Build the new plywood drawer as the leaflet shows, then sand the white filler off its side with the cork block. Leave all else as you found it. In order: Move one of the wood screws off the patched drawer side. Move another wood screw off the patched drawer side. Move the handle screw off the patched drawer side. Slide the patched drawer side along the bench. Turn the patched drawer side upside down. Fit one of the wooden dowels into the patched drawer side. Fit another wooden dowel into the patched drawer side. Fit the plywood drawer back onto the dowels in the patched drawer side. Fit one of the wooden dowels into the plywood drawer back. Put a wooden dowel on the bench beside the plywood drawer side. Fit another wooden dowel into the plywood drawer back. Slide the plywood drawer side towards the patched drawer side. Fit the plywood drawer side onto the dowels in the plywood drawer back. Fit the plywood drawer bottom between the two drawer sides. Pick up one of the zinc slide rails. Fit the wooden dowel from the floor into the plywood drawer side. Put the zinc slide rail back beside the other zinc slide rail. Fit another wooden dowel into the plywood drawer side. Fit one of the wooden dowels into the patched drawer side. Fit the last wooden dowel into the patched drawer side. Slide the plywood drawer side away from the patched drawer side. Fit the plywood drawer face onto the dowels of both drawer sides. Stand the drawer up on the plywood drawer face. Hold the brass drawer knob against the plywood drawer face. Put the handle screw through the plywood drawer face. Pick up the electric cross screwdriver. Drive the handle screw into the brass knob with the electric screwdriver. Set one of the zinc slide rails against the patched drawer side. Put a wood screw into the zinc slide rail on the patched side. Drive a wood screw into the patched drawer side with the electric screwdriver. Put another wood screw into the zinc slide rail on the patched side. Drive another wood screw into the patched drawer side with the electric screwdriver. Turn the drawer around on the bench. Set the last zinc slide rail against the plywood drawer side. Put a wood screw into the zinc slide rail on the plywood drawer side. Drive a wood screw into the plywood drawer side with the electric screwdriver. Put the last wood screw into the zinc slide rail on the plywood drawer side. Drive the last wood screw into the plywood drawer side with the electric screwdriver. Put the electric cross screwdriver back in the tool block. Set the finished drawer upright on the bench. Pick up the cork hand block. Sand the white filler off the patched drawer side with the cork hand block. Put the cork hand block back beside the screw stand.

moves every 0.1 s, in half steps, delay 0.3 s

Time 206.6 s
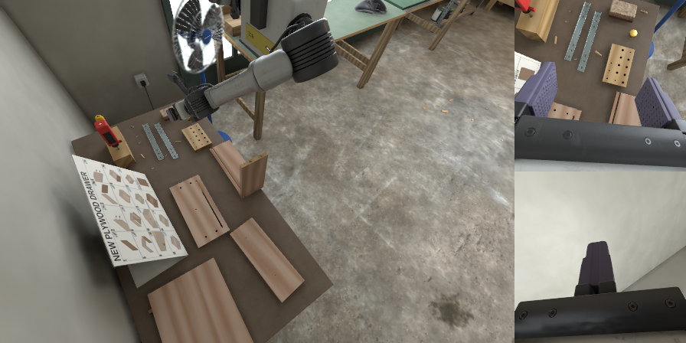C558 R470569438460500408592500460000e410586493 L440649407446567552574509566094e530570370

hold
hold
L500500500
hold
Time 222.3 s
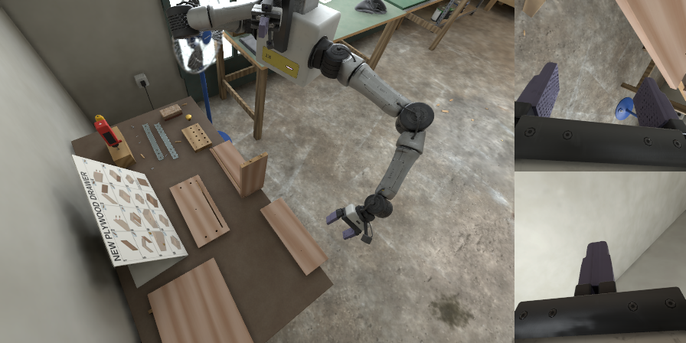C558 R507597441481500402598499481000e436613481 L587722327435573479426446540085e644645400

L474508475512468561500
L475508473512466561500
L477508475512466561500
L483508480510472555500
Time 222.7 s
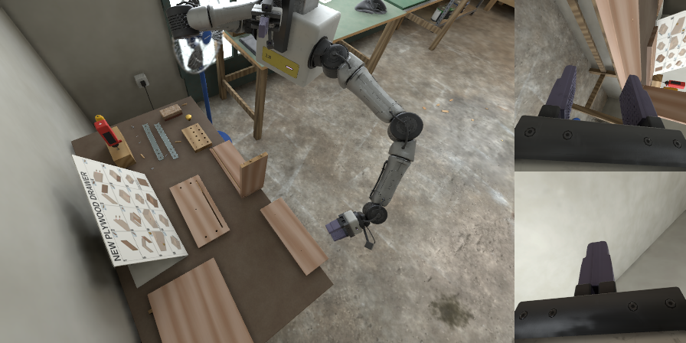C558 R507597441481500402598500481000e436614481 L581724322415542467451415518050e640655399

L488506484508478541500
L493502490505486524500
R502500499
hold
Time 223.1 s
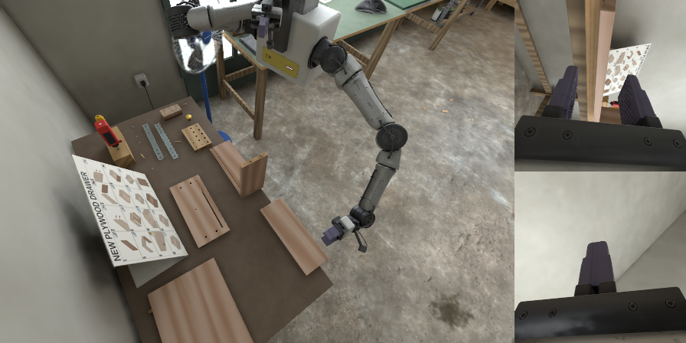C558 R507597441481500402598500481000e436614481 L577726317414508449489401502050e634668398

hold
hold
hold
hold
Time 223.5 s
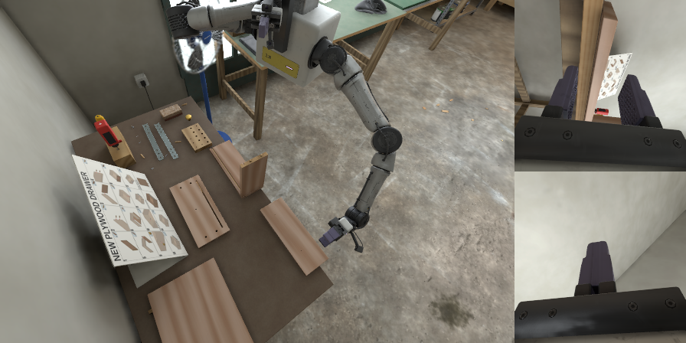C558 R507597441481500402598499481000e436614481 L576726316417500444500400500050e632671399

L499500498
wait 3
L492502493
L483502483500498503500
L471500474
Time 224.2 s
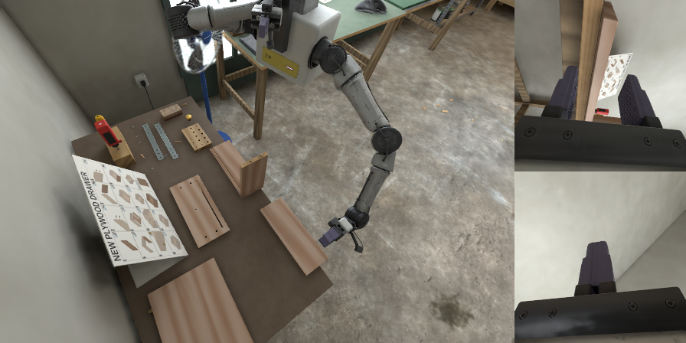C558 R507597441481500402598500481000e436614481 L576727315417500444499400500050e632671398

L466500470500498500500
L465500473
L468500476
L469500478
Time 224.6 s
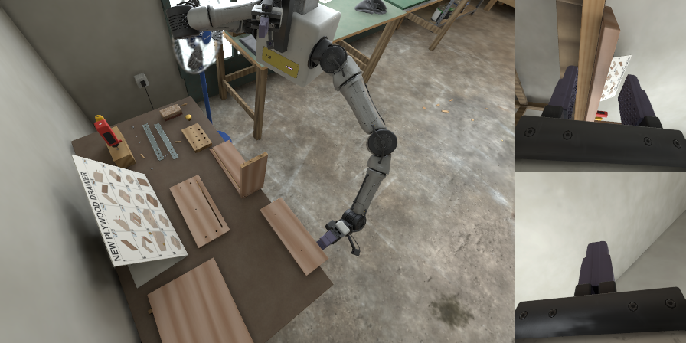C558 R507597441481500402598500481000e436614481 L571727311418499443501400500050e628673397

L469500478
L479500485
hold
hold
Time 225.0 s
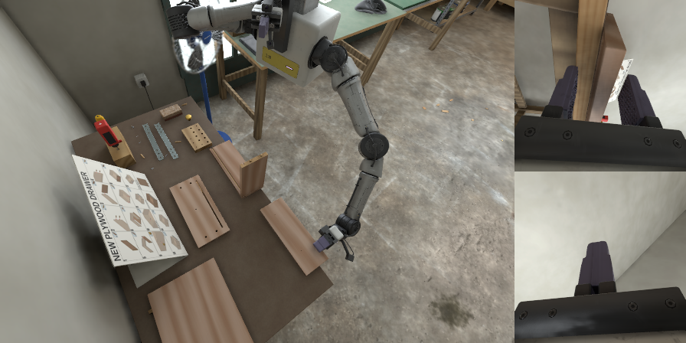C558 R507597441481500402598500481000e436614481 L565727306418500443500400500050e621676395

L501500502500500500460
L500500500500500500460
L500500500500500500460
hold
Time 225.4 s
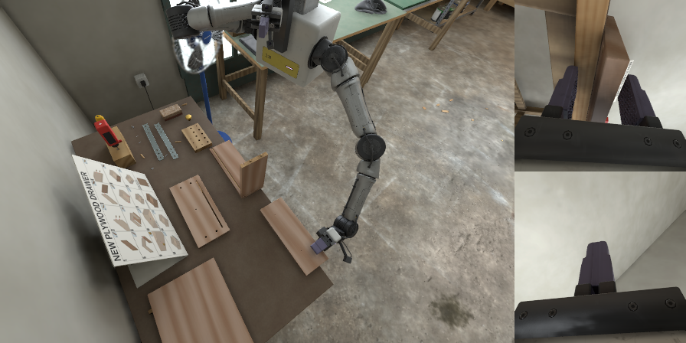C558 R507597441481500402598499481000e436614481 L563727305418500443500400500050e618677394

L500500500500500500460
L500500500500500500461
hold
hold
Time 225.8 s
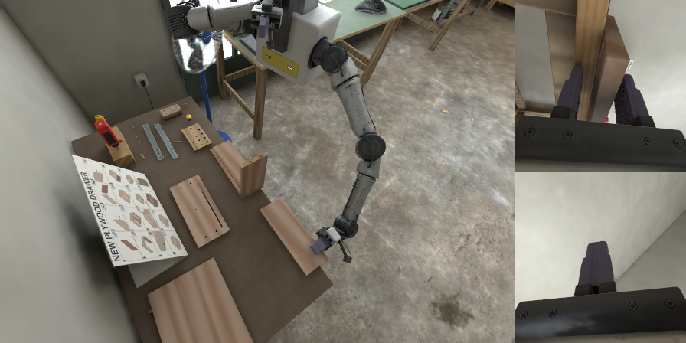C558 R507597441481500402598500481000e436614481 L563727305418500443500400500035e618677394

hold
hold
hold
hold
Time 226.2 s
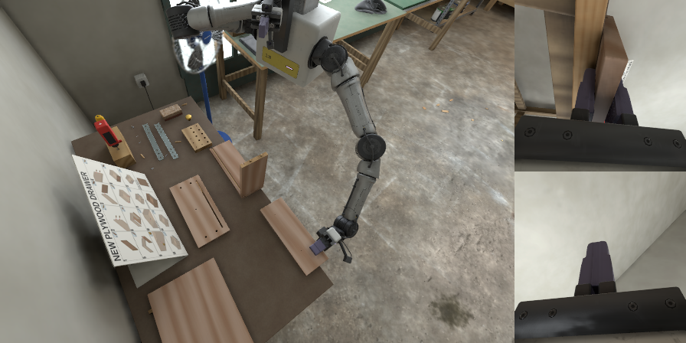C558 R507597441481500402598500481000e436614481 L563727305418500443500400500015e618677394

L500474500
L500444500
L503414498e549440499
L503410498e544440500
L500440497
L498480501
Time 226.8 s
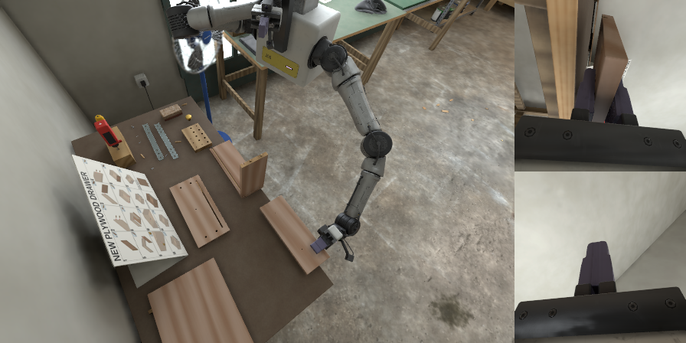C558 R507597441481500402598500481000e436614481 L563719305418501443499400500015e622673394

hold
hold
L500498497502500503500
hold
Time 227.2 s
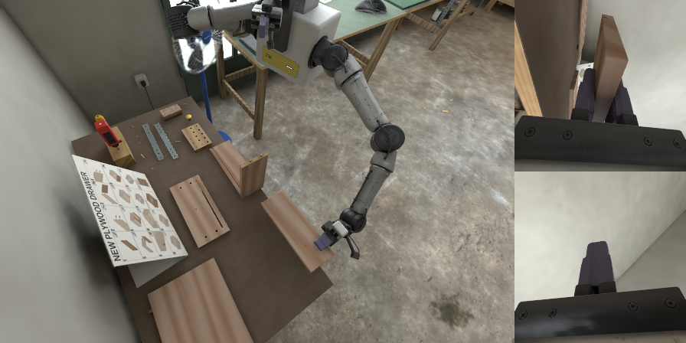C558 R507597441481500402598500481000e436613481 L563709305418500443499400500015e629665394

L498498501 B500499503
R498500501 B500499513
B500500528
B500501542
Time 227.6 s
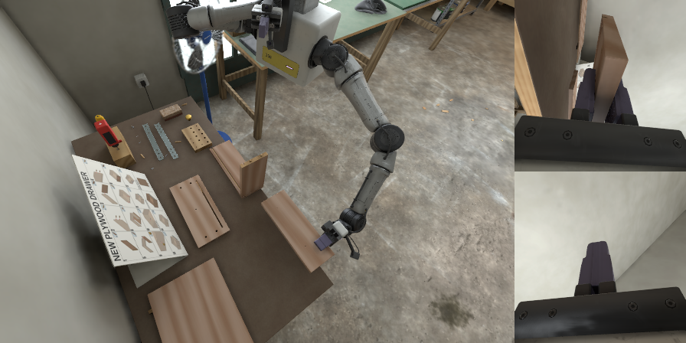C558 R507597441481500402598499481000e436613481 L563709305418500443500400500015e629665394

B500500554
B500499564
B500500571
B500500574
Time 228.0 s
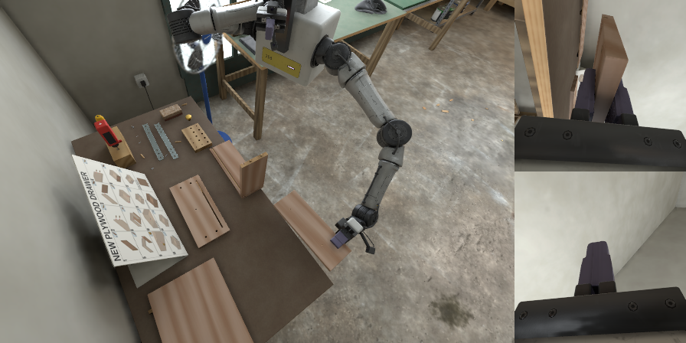C558 R513597438489500401599500489000e439613473 L578709307422500437500400500015e638665401

L503496498500500503500 B500500574
B500500571
B500500565
L497500500 B500500556
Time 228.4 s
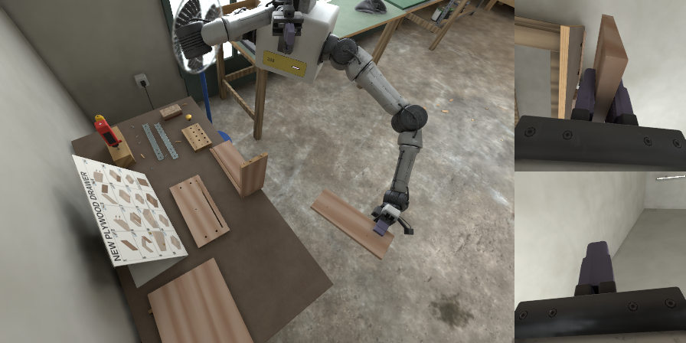C558 R532597433512500401599499512000e450613452 L626709320439500421500400500015e660665422

B500500545
B500500531
B500500517
hold
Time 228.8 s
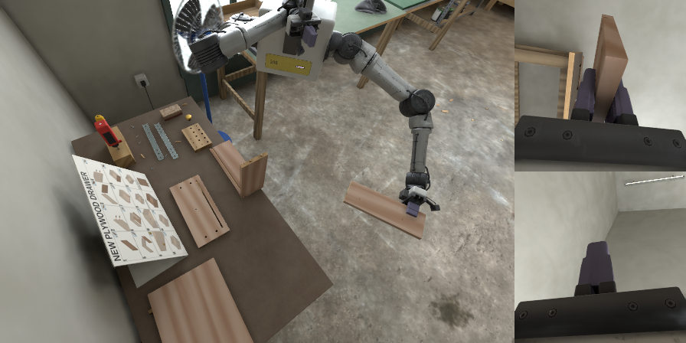C558 R548597432530500405595499530000e465613435 L662709339454500411500400500015e676665446

hold
hold
hold
hold
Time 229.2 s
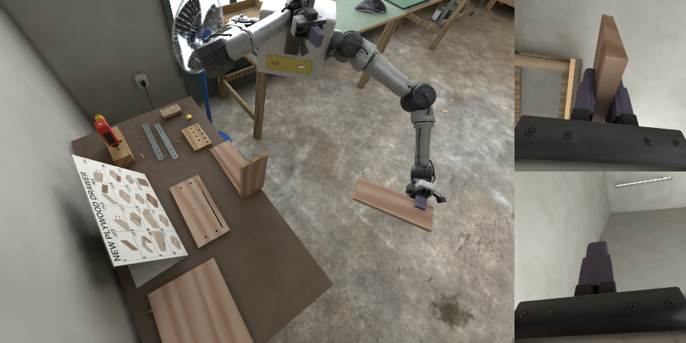C558 R552597432534500406594499534000e471613430 L669709344458500409500400500015e681665454

hold
hold
R497516485495500506500 L482486506502504503500
R490536470487500512500 L462474516505508504500
R486558453479498518500 L439458525509512506500
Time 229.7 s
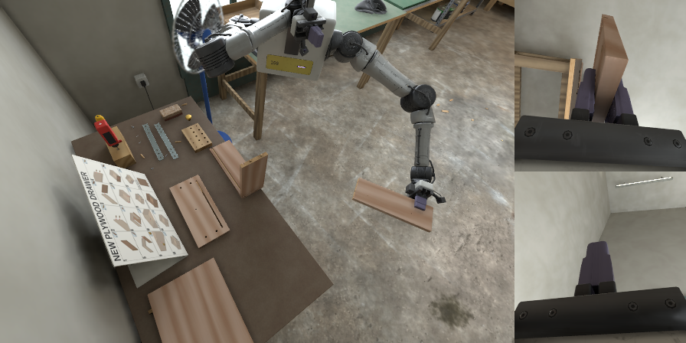C558 R552597432534500406594500534000e470613430 L669709344458500409500400500015e680665454

R483572443473498525500e433540510 L422448532512514506500
R481580434473498527500e431544514 L414442536512516506500
R481582434471498529500e435544516 L413440537512518506500
R480582435471498529500e440548517 L413442537511518505500
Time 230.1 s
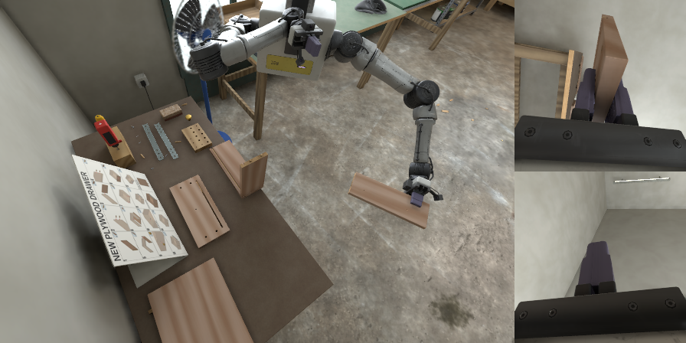C558 R550604426535495406594510534000e464618430 L662705347454503411501400496015e684661457

R477580438472498526500e444544519 L413440537511516505500
R469578441472498526500e445540523 L412440535510516503500
R460574445471498529500e444540529 L413442537507516502500
R452568451471498529500e440532534 L413440537507516502500
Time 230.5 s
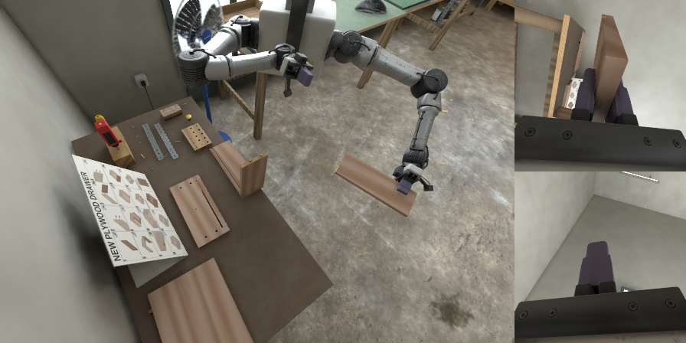C558 R547619414537484409589533531000e450628433 L646694354445508417503401488015e688652463

R442566455473498527500e441526538 L414440536507514502500
R433564460473498527500e436524542 L413440534504514502500
R426560463472498526500e437526546 L413444537503514500500
R421558466470498527500e441524548 L413442537503514500500
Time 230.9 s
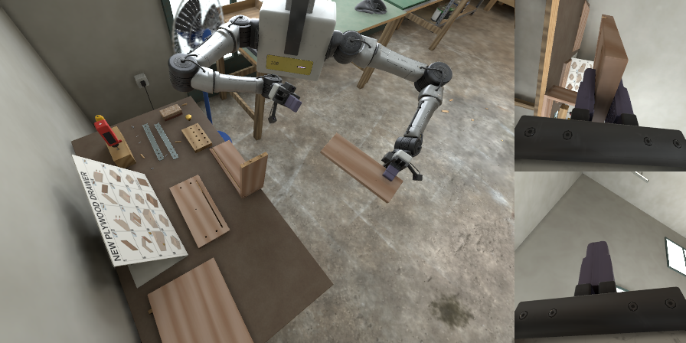C558 R538637401544471415578559521000e438636439 L625681362435514425501402481015e690647466

R418558469471498529500e448520548 L414440536503512500500
R416558467471498529500e458518544 L414440536500512500500
R418556466470498527500e466512535 L416442537500512500500
R418558469472500526500e476510528 L414442536498510501500
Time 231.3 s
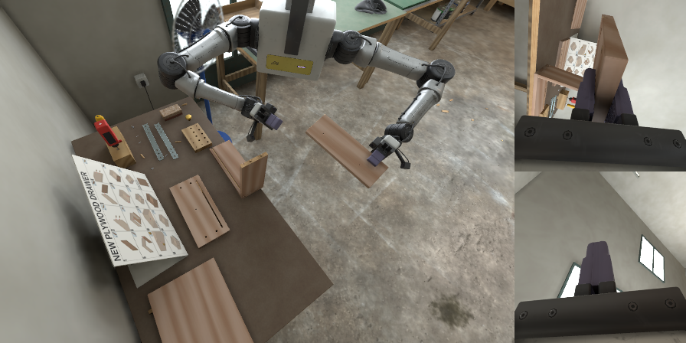C558 R523651393552463423564576507000e425641449 L606668370429516432498402479015e690644464

R419556470472500526500 L415446533497508500500e480486455
R418558469470498527500e491504512 L408464523498510501500e469494441
R422556468473498527500e496510505 L401482511497510502500e454512427
R435546473477498522500 L394500501496508501500e445530419
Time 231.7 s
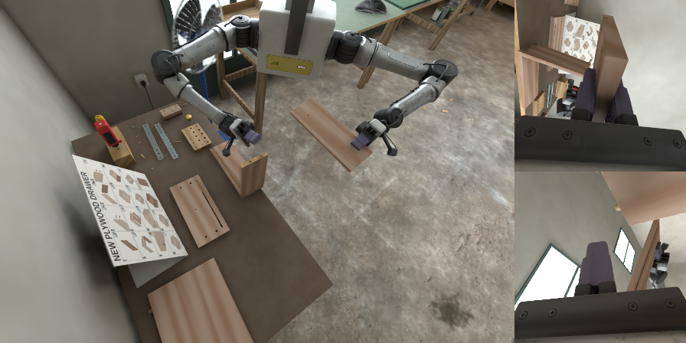C558 R505664386560459431548587490000e417644457 L588656378424517437494402480015e687641458

R453532483483500515500 L393504499494506502500e434536417
R477516492492500509500 L394508498495506504500e428542422
R493506498 L394508498494506505500e421546426
L393508497494504505500e415548431
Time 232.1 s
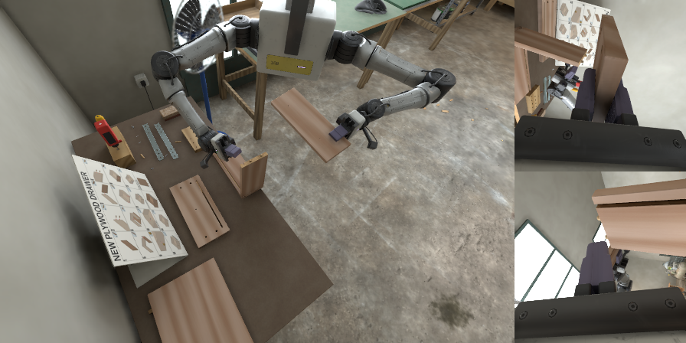C558 R489675379569458441531591473000e416646458 L567651381421516441492402483015e678642443

L393510497494504505500e409546437
L395508495492504506500e408546446
L395508495492502506500e403546452
L393508497493502508500e399550460
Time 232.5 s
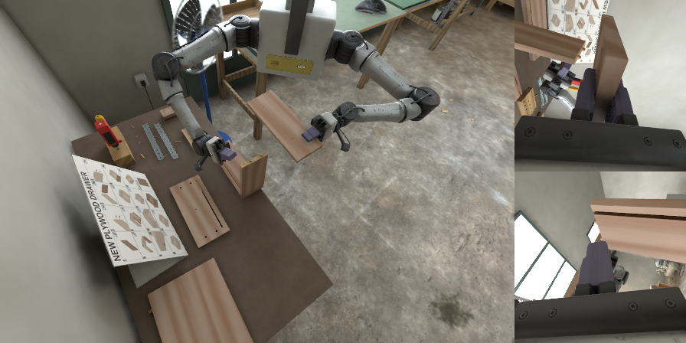C558 R486678378571459442528591469000e416647458 L544653380419512443493401489015e661651426

L394508498492502509500
L403512497492502509500
L419516498493500508500
L450526497
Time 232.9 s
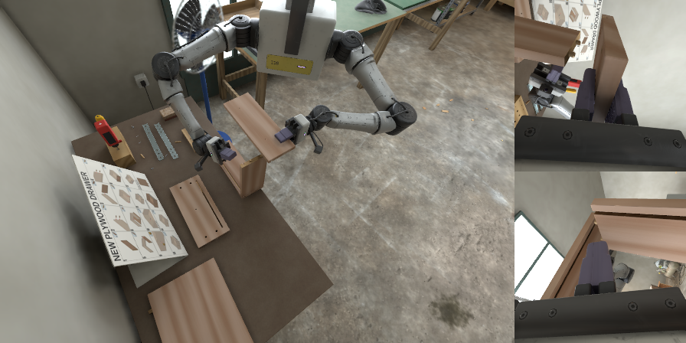C558 R486677378571459442528591469000e416647458 L521655379418506444496400495015e640661416

L480530497
R502500499 L499522498
hold
hold
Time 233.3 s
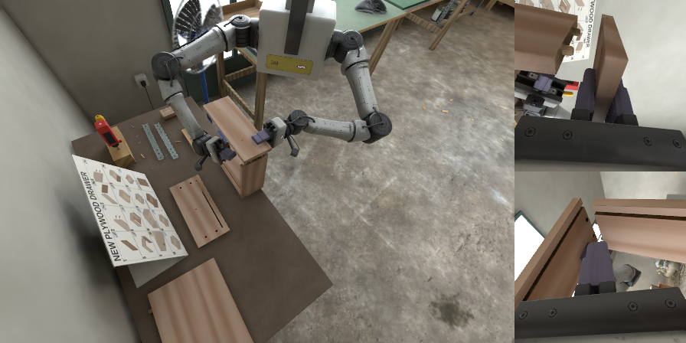C558 R486677378571459442528591469000e416647458 L504659379417499444500400501015e623670413

hold
hold
hold
L502498499
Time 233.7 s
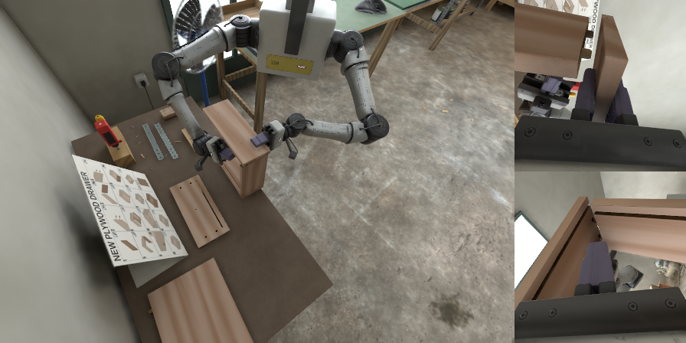C558 R486677378571459442528591469000e416647458 L504662379417500444500400501015e622673414

L503498498
hold
hold
hold
L495500504
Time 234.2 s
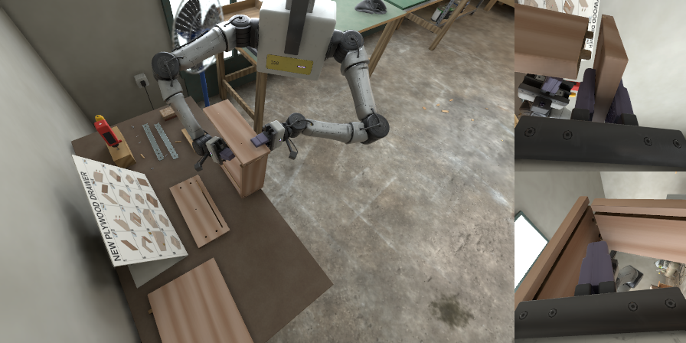C558 R486677378571459442528591469000e416647458 L504662379417500444500400501015e623673414

L492502506
L488504507
L489504505501498502500
L494506505
L498508501
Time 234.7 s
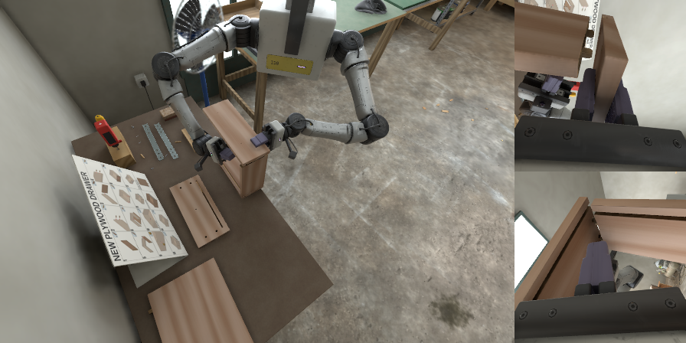C558 R486677378571459442528591469000e416647458 L503662379417500444500400501015e622673414

L500510500
L502508499
hold
hold
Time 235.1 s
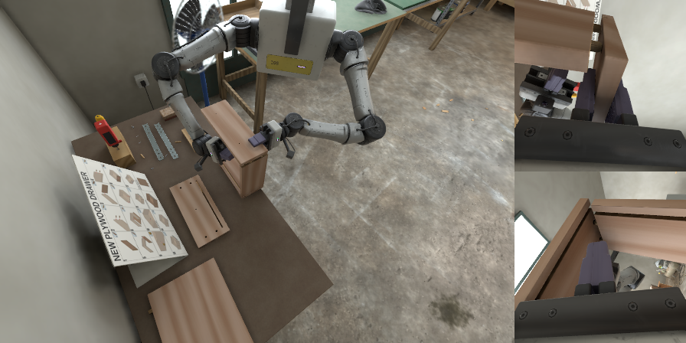C558 R486677378571459442528591469000e416647458 L502664380418500443500400501015e620675414

hold
L499504498
L499506498
L499510498
L499516498
